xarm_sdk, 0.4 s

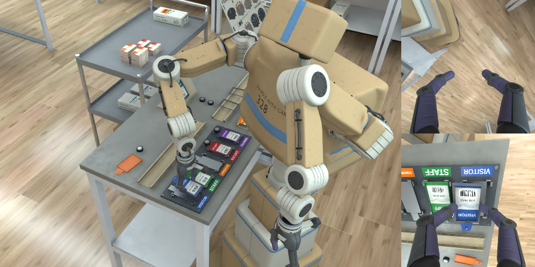R 333 -152 61, -9 -5 -100, 89 45 -10, 41, tips 0 -28 146, 0 29 147. L 324 333 225, 0 0 -100, 22 98 0, 53, tips 0 35 146, 0 -35 147. Base. Camera 822 740 1204, -39 -64 -66, -85 52 0
right.set_servo_cartesian([333.4, -152.1, 60.8, -174.4, 0.2, 116.7])
right.set_gripper_position(273)
right.move_thumb(0.0, -28.4, 145.9)
right.move_index(0.0, 28.7, 146.7)
left.set_servo_cartesian([324.3, 333.3, 225.5, -180.0, 0.1, 167.5])
left.set_gripper_position(360)
left.move_thumb(0.0, 35.3, 145.9)
left.move_index(0.0, -34.6, 146.7)
base.move(0.0, 0.0, 0.0)

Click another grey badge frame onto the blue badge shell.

right.set_servo_cartesian([350.5, -150.9, 42.1, -180.3, -3.9, 119.6])
right.set_gripper_position(173)
right.move_thumb(0.0, -13.6, 141.2)
right.move_index(0.0, 5.8, 138.8)
left.set_servo_cartesian([324.3, 332.9, 225.7, -180.0, 0.1, 167.5])
left.set_gripper_position(359)
left.move_thumb(0.0, 35.3, 146.0)
left.move_index(0.0, -35.3, 146.8)
base.move(0.1, 0.2, 0.0)
